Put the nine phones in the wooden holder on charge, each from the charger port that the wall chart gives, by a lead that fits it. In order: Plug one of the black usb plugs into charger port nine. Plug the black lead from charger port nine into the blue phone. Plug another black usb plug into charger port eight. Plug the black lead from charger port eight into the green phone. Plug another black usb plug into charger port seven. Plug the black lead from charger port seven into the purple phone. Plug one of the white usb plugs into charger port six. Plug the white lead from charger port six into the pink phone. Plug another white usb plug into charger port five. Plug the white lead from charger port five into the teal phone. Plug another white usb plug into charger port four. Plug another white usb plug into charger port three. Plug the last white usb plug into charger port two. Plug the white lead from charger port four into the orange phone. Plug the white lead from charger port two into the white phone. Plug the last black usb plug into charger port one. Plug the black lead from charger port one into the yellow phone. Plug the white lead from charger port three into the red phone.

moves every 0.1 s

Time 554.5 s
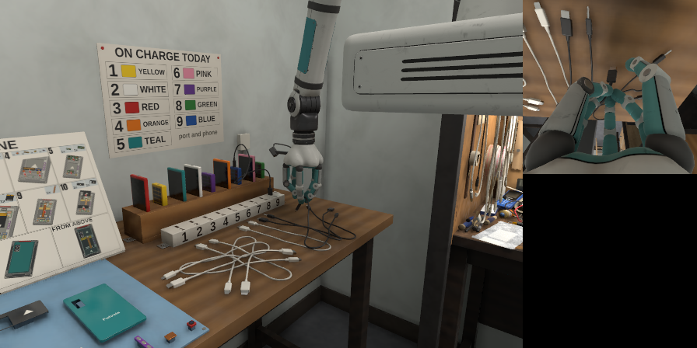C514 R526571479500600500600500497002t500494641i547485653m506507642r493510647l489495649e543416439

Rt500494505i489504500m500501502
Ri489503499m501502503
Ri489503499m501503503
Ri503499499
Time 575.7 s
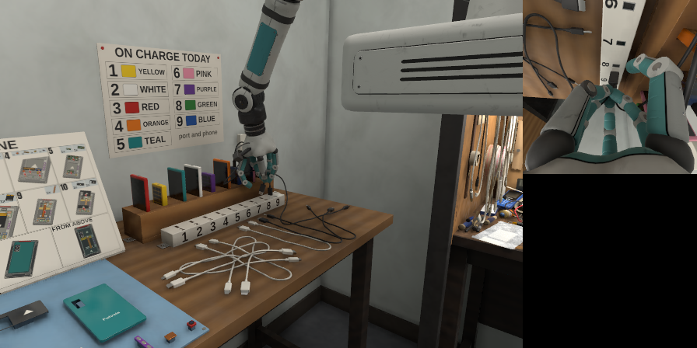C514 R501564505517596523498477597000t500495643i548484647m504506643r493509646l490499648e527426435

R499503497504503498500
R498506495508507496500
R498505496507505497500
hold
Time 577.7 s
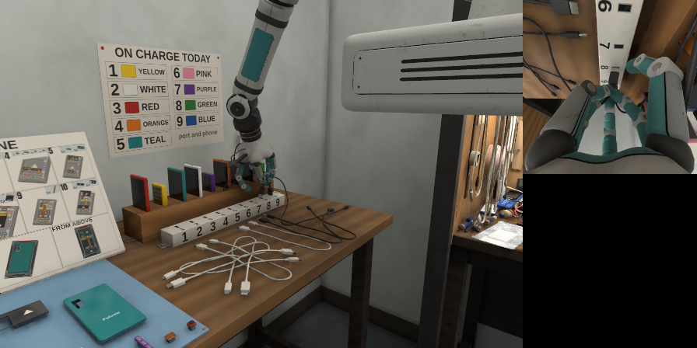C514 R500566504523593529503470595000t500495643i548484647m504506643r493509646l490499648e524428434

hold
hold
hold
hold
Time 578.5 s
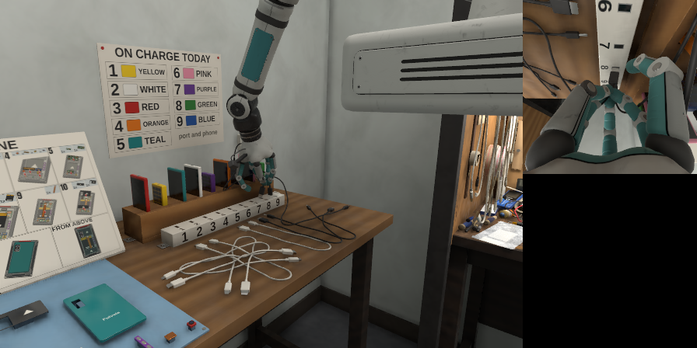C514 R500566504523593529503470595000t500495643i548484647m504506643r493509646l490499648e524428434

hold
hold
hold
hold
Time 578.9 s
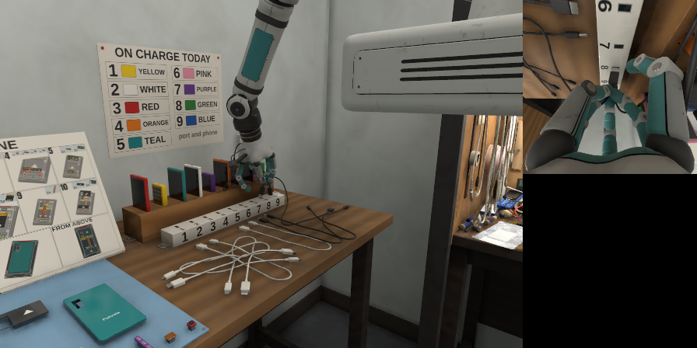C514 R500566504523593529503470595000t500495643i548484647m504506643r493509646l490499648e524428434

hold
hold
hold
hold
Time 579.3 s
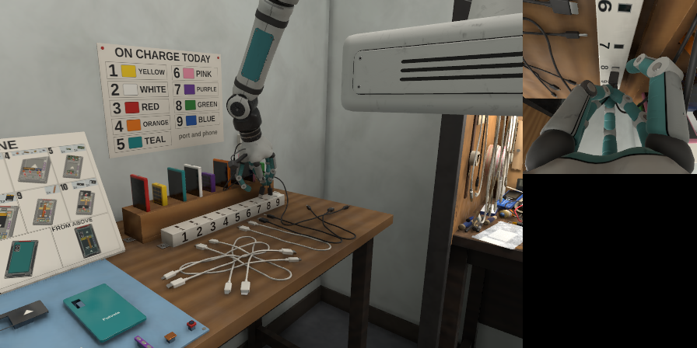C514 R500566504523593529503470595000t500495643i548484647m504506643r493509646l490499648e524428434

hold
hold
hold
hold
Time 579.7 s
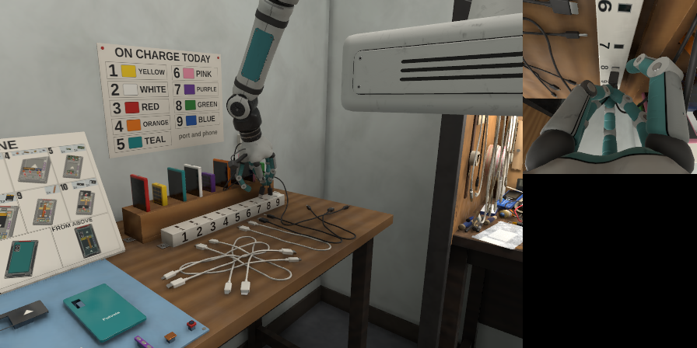C514 R500566504523593529503470595000t500495643i548484647m504506643r493509646l490499648e524428434

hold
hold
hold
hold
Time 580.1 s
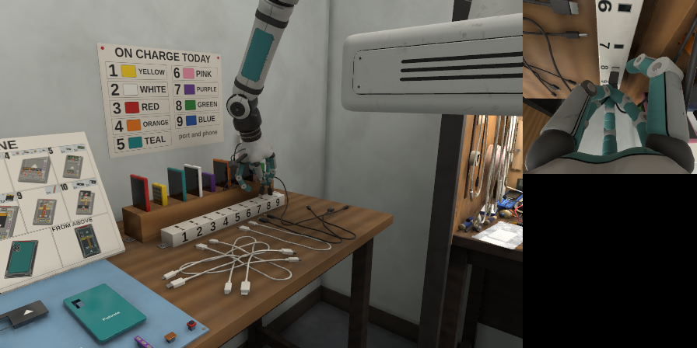C514 R500566504523593529503470595000t500495643i548484647m504506643r493509646l490499648e524428434

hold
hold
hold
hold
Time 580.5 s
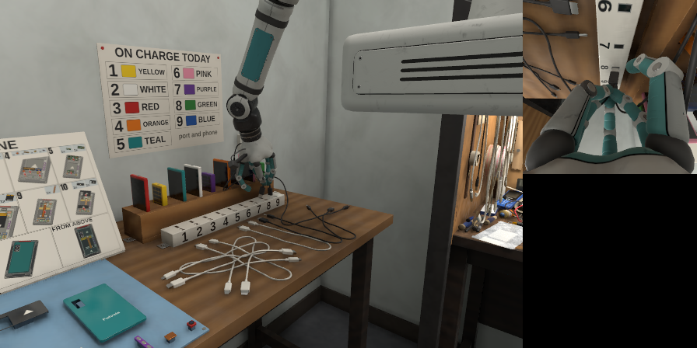C514 R500566504523593529503470595000t500495643i548484647m504506643r493509646l490499648e524428434

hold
R502501501
R503502502
R503503503
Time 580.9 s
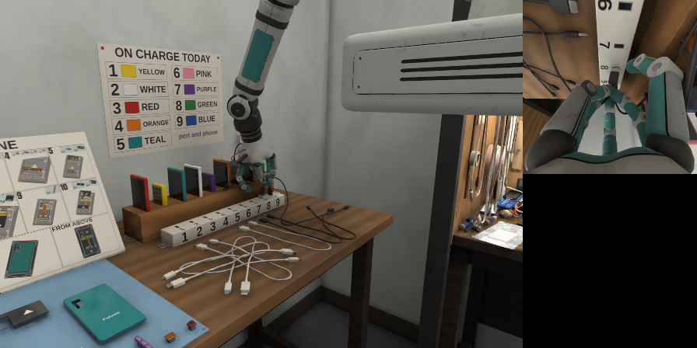C514 R500566504523593529503470595000t500495643i548484647m504506643r493509646l490499648e524429434

R502502503
R502503502
R502503502
R499503500
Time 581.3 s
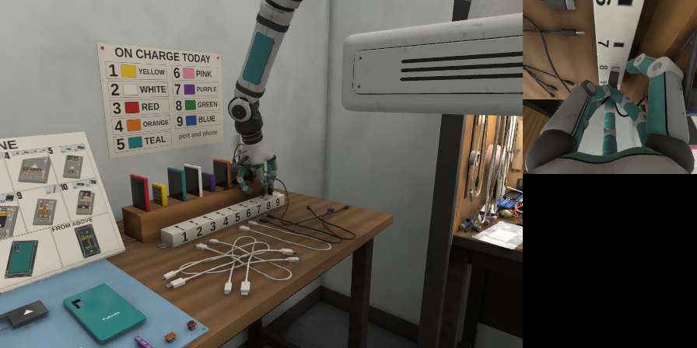C514 R501568506523593529503470595000t500495643i548484647m504506643r493509646l490499648e524430435

R496504498
R494505497
R494505497r508489492
R496507497
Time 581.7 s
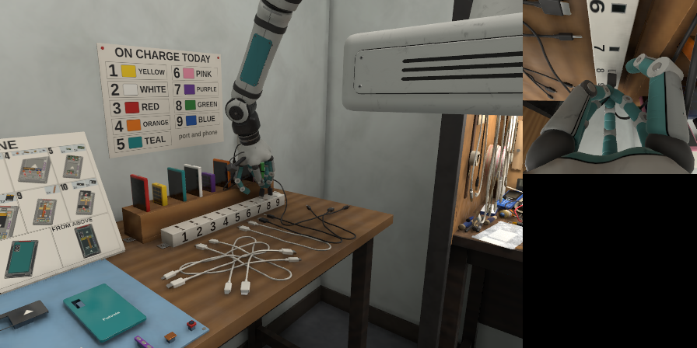C514 R498568505522593529503469595000t500496643i548484647m504506643r493510646l490499647e523431435

R499510498
R501511498l513502492
R503511498
hold
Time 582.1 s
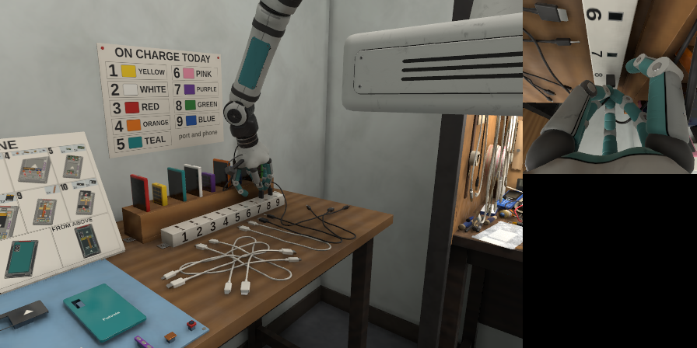C514 R497570505522593530503469595000t500496643i548484647m503507643r493510646l491499647e522433435

hold
R502503498
R502499498
R502497499
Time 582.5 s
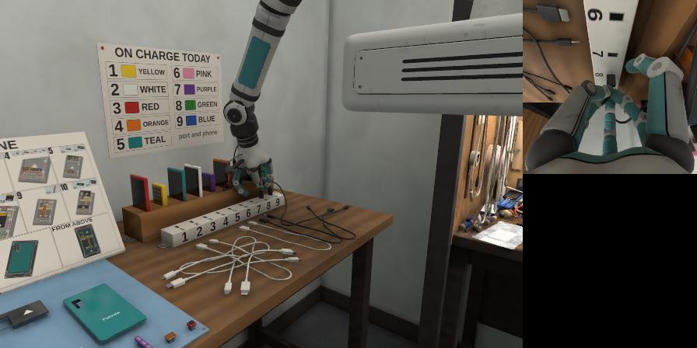C514 R498570505522593529503469595000t500496643i548484647m504507643r493510646l491499647e523433435

R502496499
hold
R502498500
hold
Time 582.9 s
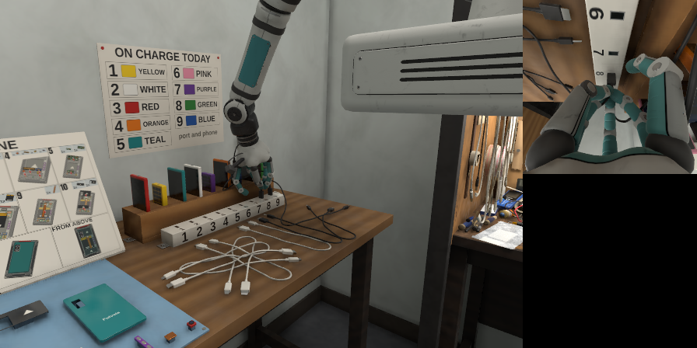C514 R498569505522593529503470595000t500496643i548484647m504507643r493510646l491499647e523432435

hold
Rt500498499m501500500r497504500l495496500
Rt500491499m505505500r496505500l494496501
Rl494496501
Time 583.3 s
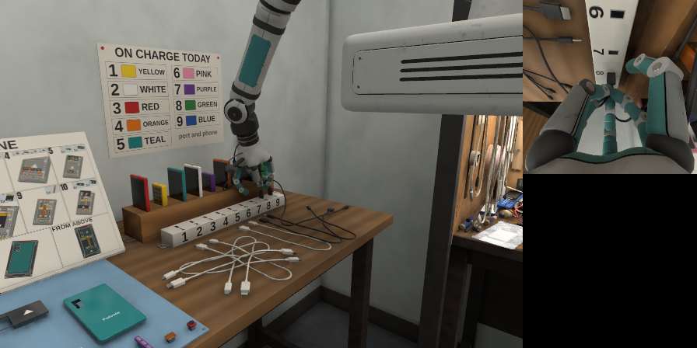C514 R498569505522593529503470595004t500493642i548484647m506507643r492512646l487497648e523431435

Rt500490500m504506500r495506501l494497500
Rt500486503m504506501l494498500
Rt500484504m505507502l494498500
Rt500483503m505508502l496499499
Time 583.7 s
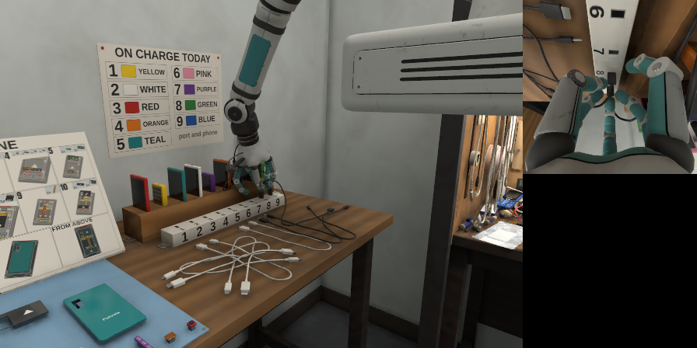C514 R498569505523593529503470595025t500478644i548484647m511514643r487517647l481494648e523432435

Rt500486502m505508502
Rm505508502
Rm506508502
Rm506507502
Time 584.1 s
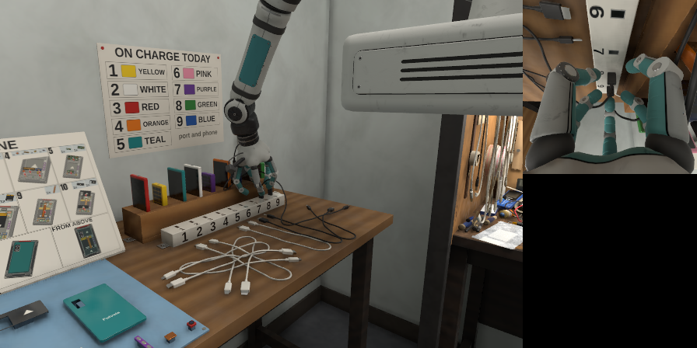C514 R498569505523593529503470595041t500464646i548484647m516523646r487518647l480493646e523432435

hold
Rm502503500
Rm501502500
R500498499
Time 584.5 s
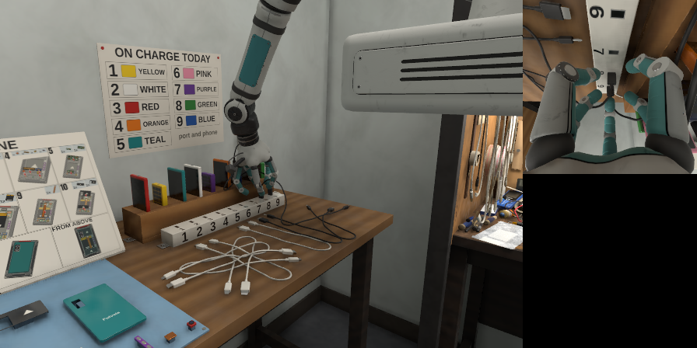C514 R498569505523593529503470595045t500464646i548484647m520527647r487518647l480493646e523432435

R494493496
R489487493
R487477488
R489469485498500501500
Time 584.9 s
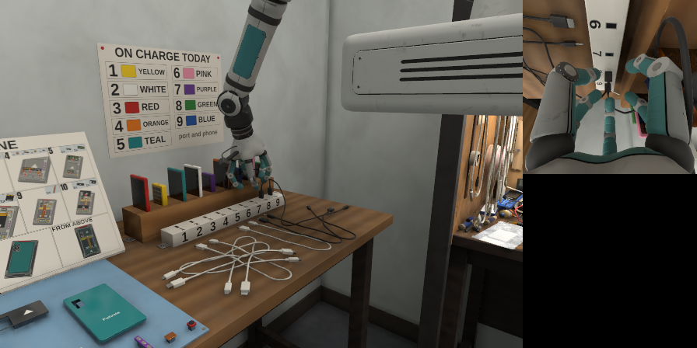C514 R493562501522593529503470595046t500464646i548484647m520527647r487518647l479493646e522428432

R500469483493500505500
R512475483488500508500
R517481486488500509500
R515486490490501508500
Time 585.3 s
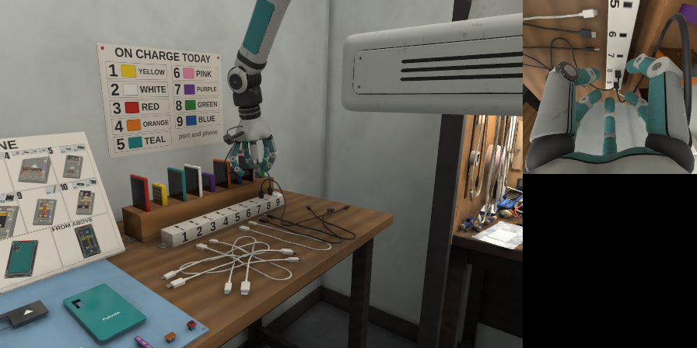C514 R496552494512598516505484599046t500464646i548484647m520528647r487518647l479493646e528415429

R509492494
hold
hold
hold
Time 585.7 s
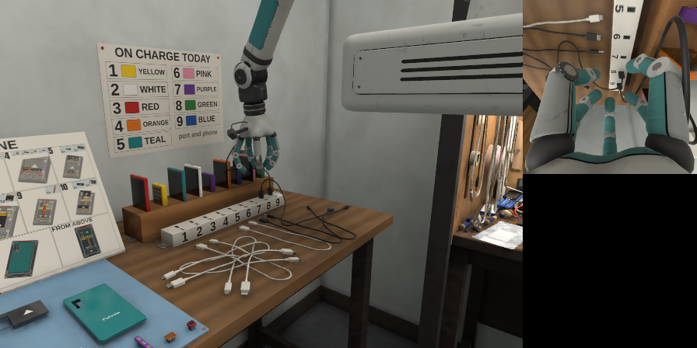C514 R498551493510599512506487599046t500464646i548484647m520528647r487518647l479493646e530413429

hold
hold
R518499490499499501500t500494498i527491501m505506498r502497490l470490507
R534500480499500501500t500498494i565479482m503504494r503497486l411471485
R542500477499505501500t500502490m500500490l412471481
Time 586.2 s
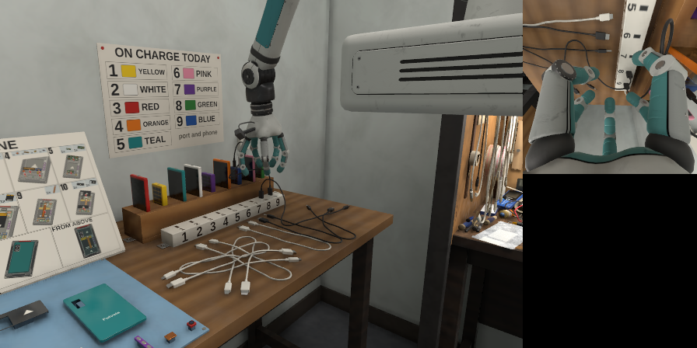C514 R504551489509599512506488599048t500461644i572476648m522531645r489515639l452484654e534409429

R539501481499511501500t500508488m496495488
R532502490499520502500t500510491m494493491l475492483
R525503497500527502500t500509495i504499497m494492495
R522504501500530502500t500506499m494491499
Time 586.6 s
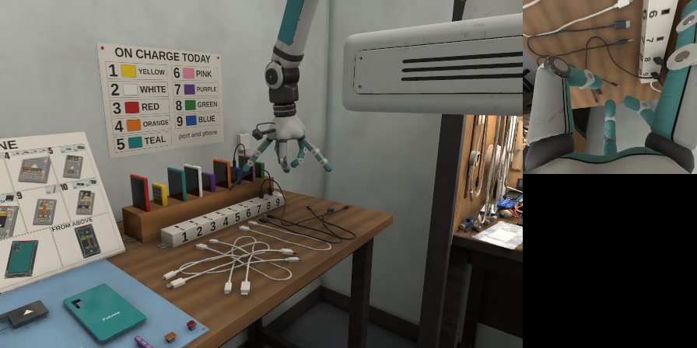C514 R518552484509599509533489594035t500471633i613463629m517524633r490515633l388464630e540405429

R521504503500530502500t500504500m494491500
R520504505500530502500t500505500m497496500
R519504506500530503500t500506500m497496500
R519505507501530503500t500505500
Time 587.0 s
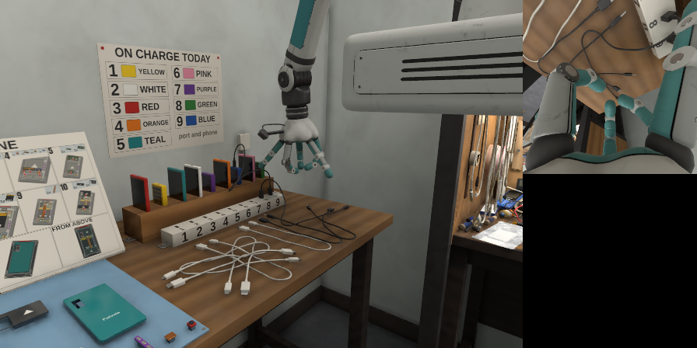C514 R526554486508600504571491570025t500477633i613463629m512517633r490515633l388463629e544406432

R520505507501530502500t500505500m498498500
R519505506501530502500t500502498i499500501m498497498r501497498l501500501
R519504507501529502500t500501500i499500500m499499499r499500500l499500500
R519504508501529502500t500501500
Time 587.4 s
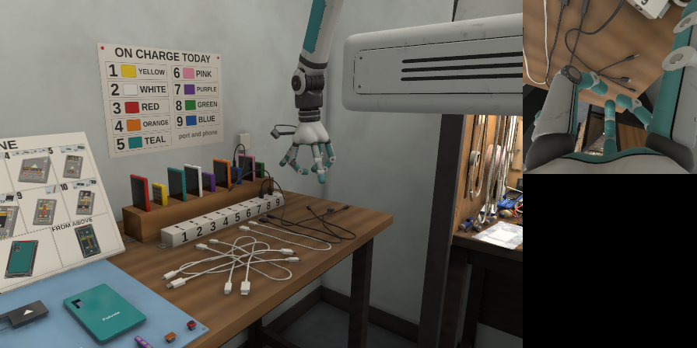C514 R533557489507600503593493537020t500481632i613463629m510514632r490514632l388463629e549408436

R519505507500530502500i501500499
R519505507500530501500i504499496
R519505507501530501500i504499496
R519504507501530501500
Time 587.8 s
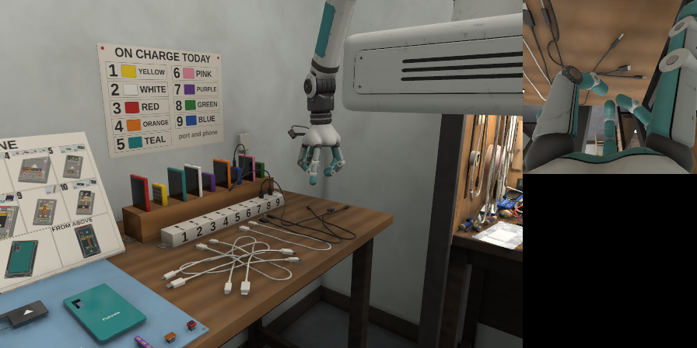C514 R542559492505600500599495488020t500482632i611464631m510514632r489515633l388464630e554411439

R519505507501530502500i503499497
R519505507501530502500i502499498
R519505506500529501500
R518505507500529501500i503499497
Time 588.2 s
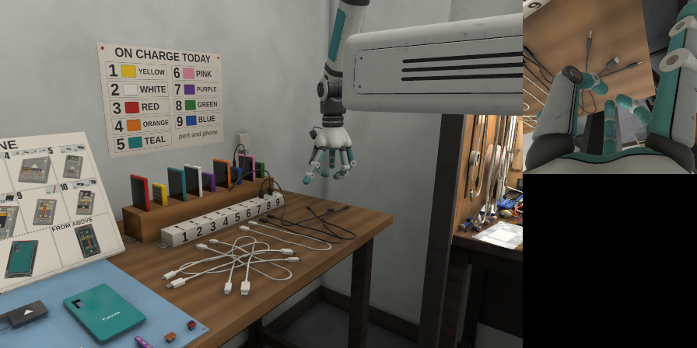C514 R550562495502600499584498446020t500482632i611464631m510514632r489515633l388464630e559413442

R518506507501529501500
R518510506501524501500
R515513505501517501500
R509509503501509501500
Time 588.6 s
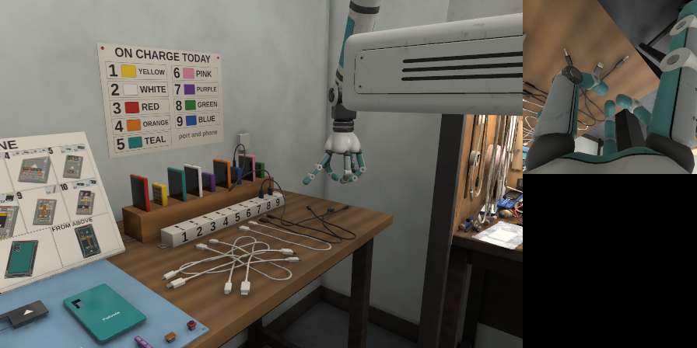C514 R558566499500600499560499420020t500482632i611464631m510514632r489515633l388464630e564417445

hold
hold
R500499498
hold
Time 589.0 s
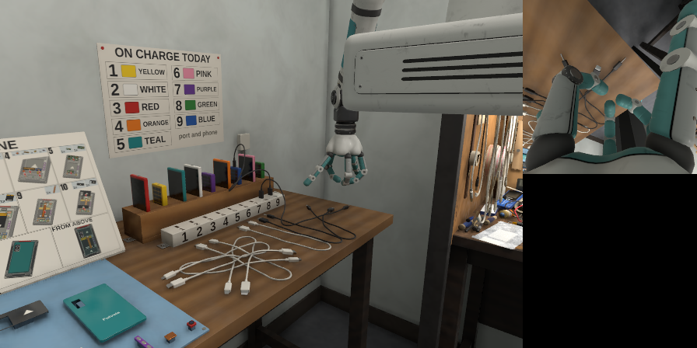C514 R558567499500600500558500418020t500482632i611464631m510514632r489515633l388464630e565418445

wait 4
R500499498
hold
hold
hold
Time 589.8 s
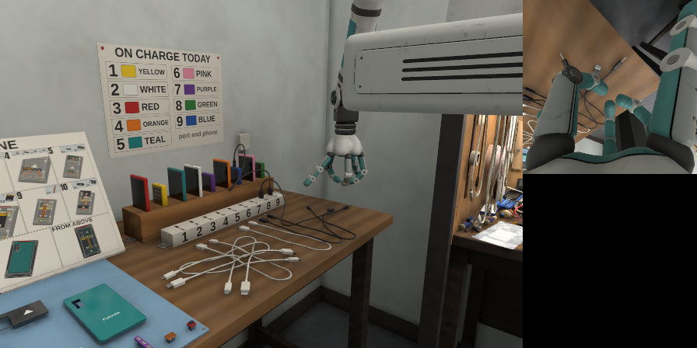C514 R558567499500600500558500418020t500482632i611464631m510514632r489515633l388464630e565418445

R500510498500504500500
R500521497500508500500
R500526496500509500500
R500525497501508500500
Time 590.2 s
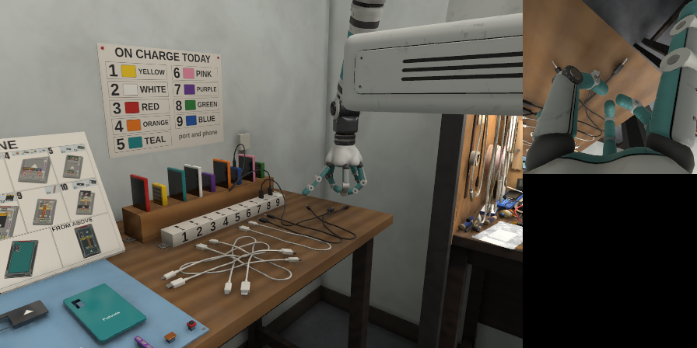C514 R558574498500600500550500413020t500482632i611464631m510514632r489515633l388464630e564423448

R500525497
R500523498
R501520499500500500500
R501517499
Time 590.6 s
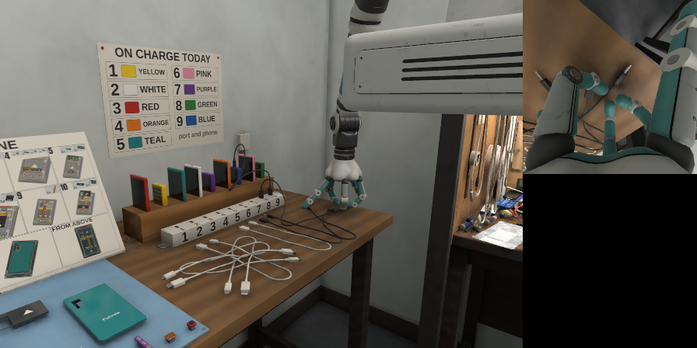C514 R558586498500600500547500412020t500482632i611464631m510514632r489515633l388464630e564432451

R500511499
R500507499
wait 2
Rt500501501i502499498m500499501r501499501
Rt500504501m498496501r503497501
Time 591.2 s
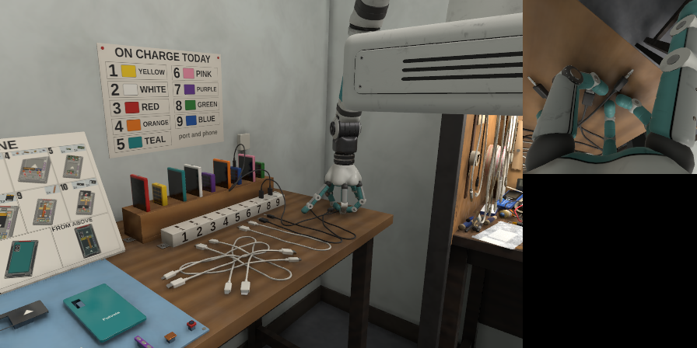C514 R558589497500600500547500412019t500482632i611464631m510514632r489514632l388464630e564435452

hold
Rt500505500m497496500r503496500
Rt500505500m497496500r503496500
Rt500505500m497496500r503496500
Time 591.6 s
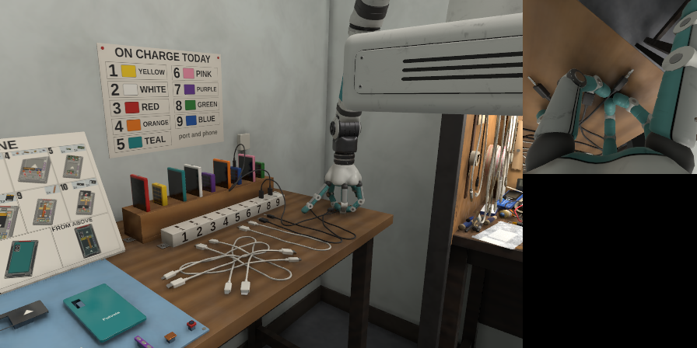C514 R558588497500600500547500412008t500488632i613463629m507510632r493510633l388464630e564435452

Rt500505500m497496500r503496500
Rt500505500m496496500r503496500
R500501499t500505500m498499500r504495500
Rt500502499m499500499r504495501
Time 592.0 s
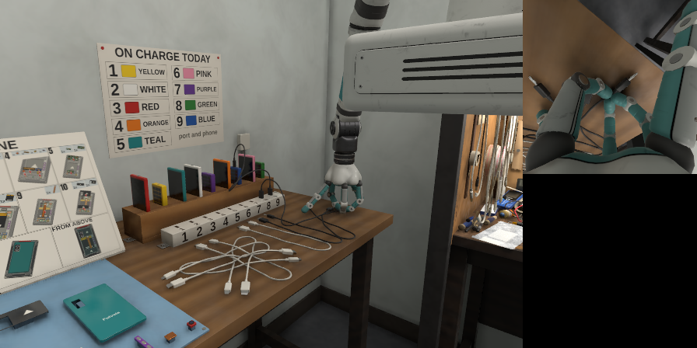C514 R558588498500600500547500412002t500492634i613463629m506507634r494508634l388464630e564435452

Rm498499498r503497499
Rt500508494i499501501m494493494r505494494l501500500
Rt500514488i496501504m491489489r508490489l503501503
Rt500518483i493502506m489486485r511487485l506502505
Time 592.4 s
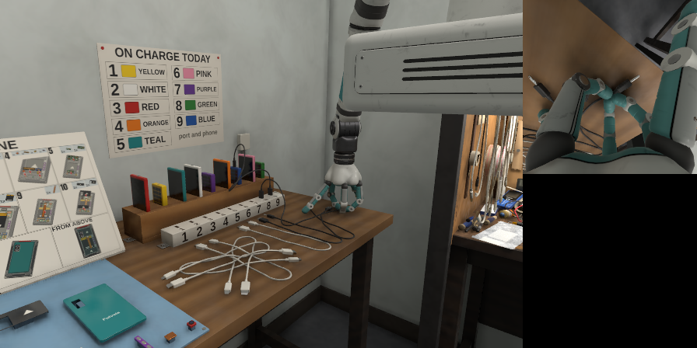C514 R558588497500600500547500412001t500492633i612464630m505507633r494507634l390464632e564435452

Rt500517484i492502507m490486486l506502505
Rt500516485l507502505
Ri494502505r510487487
Ri495502504l506502505
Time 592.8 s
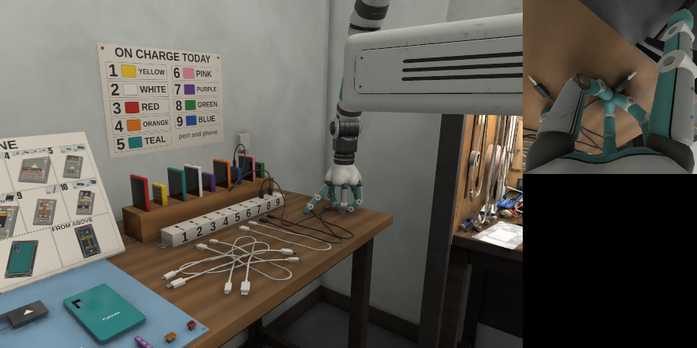C514 R558588497499600500547500412000t500494633i603466637m505506632r494507633l394466635e564435452

Rl506502505
R501500499
R501494499l507502505
R501486499
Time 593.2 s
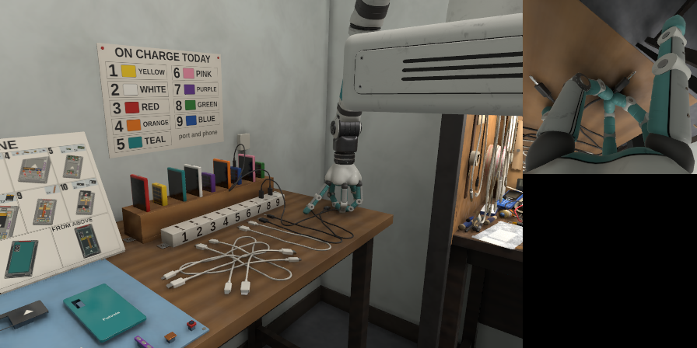C514 R558588498499600500547500412000t500494633i600467640m505506632r494507633l396466637e564434452

R501476499t500515487m491488488r509488488
R500469499t500511491i499500501m493491492r507491492l504501503
R500466499t500508494m495494495r505494495l505501503
R500467498r506494494l503501502
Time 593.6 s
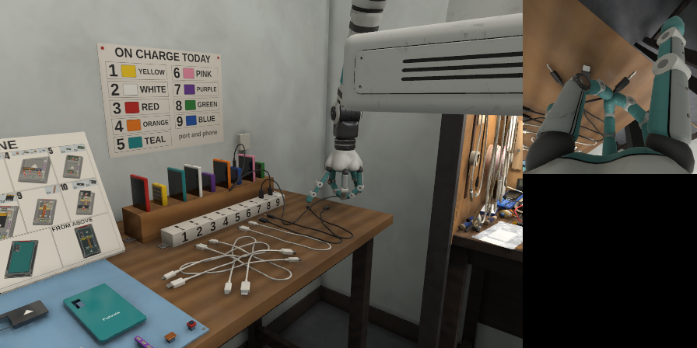C514 R558576498500600500547500412000t500493633i599468641m505506633r494507633l402468641e564424448

R500479498l500500499
R500492499m494493494l500500499
Rl501500500
Rl504502502
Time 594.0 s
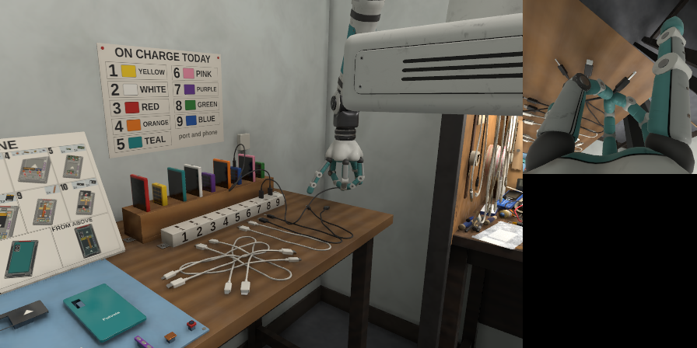C514 R558571497500600500547500412000t500493633i598468641m505506633r494507634l404469642e564420446

Ri503499498r504495500l506502503
Ri500500499r494509507l506502503
Rl515505506
Ri499501501r493510507l515505506
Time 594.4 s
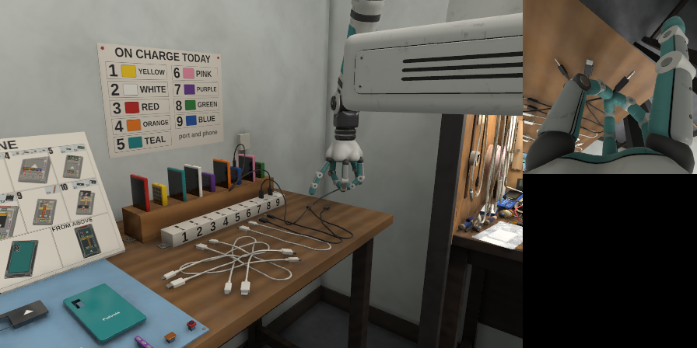C514 R558571497500600500547500412003t500494634i598468641m505507634r491511638l412471645e564420446

Ri495502503r496507505l515505505
Ri494502503r497505504l515505504
Ri498501501r498504504l515505503
Ri498501501r498503503l516505503
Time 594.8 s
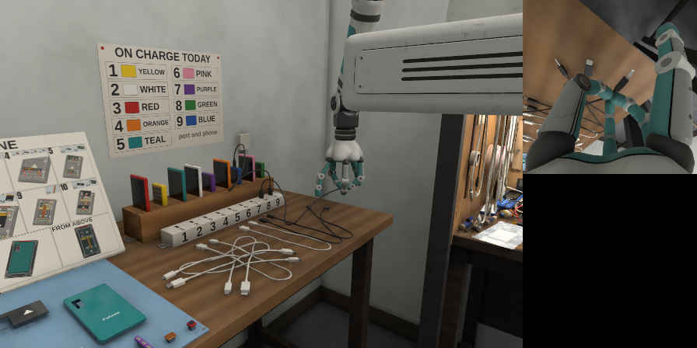C514 R558571497500600500547500412009t500494634i593470643m505507633r486519644l430477651e564420446

Ri496501501r498503503l515505502
Ri496501501l513504501
Ri496501501l513504501
Ri495502501l511504501
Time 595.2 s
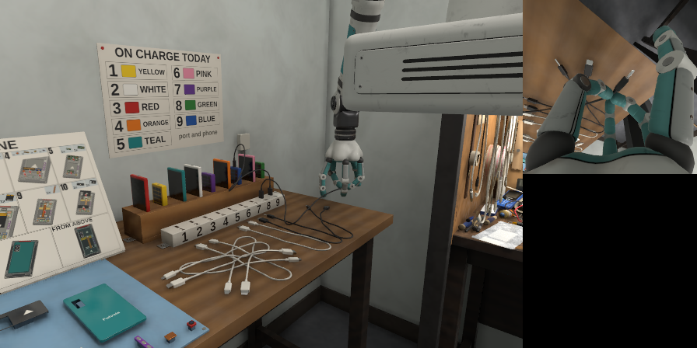C514 R558571497500600500547500412011t500494634i590471644m505507634r484522647l447483653e564420446

Ri494502502l511503501
Ri494502502r504495501l511504500
Ri494502501l512504499
Rr504495500l512504499
